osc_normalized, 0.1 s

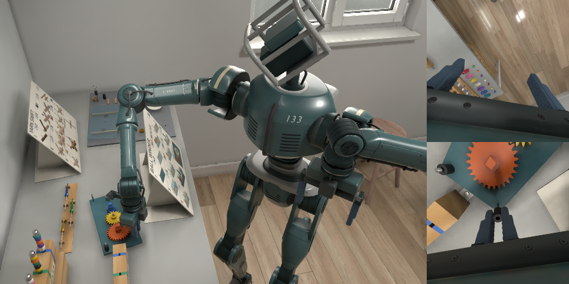R 454 -308 844, 1 0 -100, -93 -36 -1, 13. L 358 260 1248, 0 0 -100, -4 100 0, 110. Base. Camera 1011 390 1932, -64 -44 -63, -58 82 2

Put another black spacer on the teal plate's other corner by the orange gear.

[0.005, 0.006, 0.000, 0.000, 0.000, 0.000, 1.00, 0.000, 0.000, 0.000, 0.000, 0.000, 0.000, -1.00, 0.000, 0.000, 0.000]
